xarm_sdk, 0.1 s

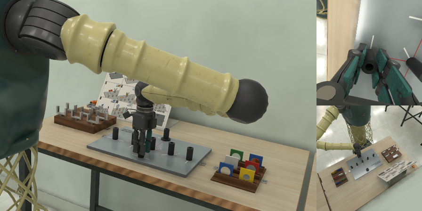R 514 -241 41, 0 0 -100, 100 -1 0, 21. Base. Camera -590 -910 590, 84 47 -28, 51 -86 9
arm.set_servo_cartesian([513.7, -240.5, 41.2, 179.9, -0.1, 89.2])
arm.set_gripper_position(162)
base.move(0.0, 0.0, 0.0)

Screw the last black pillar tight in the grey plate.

arm.set_servo_cartesian([513.9, -241.0, 42.0, 180.0, -0.1, 87.1])
arm.set_gripper_position(92)
